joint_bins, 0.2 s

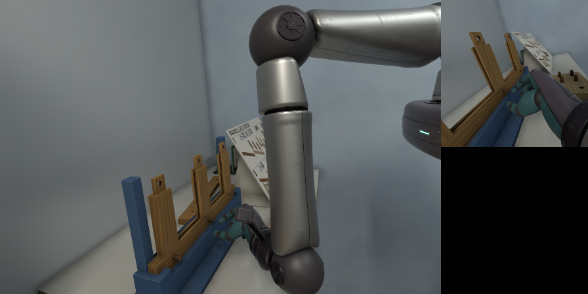R joints -27 87 14 90 74 -94 51, 535 104 75, 88 -18 -43, -2 -94 34, 11, tips 15 28 124, 15 65 125, 6 43 74, -10 40 66, -21 39 59. Torso joints 821. Base. Camera 314 571 377, 39 -90 -21, -92 -38 -9

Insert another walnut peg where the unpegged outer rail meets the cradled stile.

128 122 128 142 126 131 120 30 128 128 128 128 128 128 128 128 128 128 128 128 128 128 128 128 128 128 128
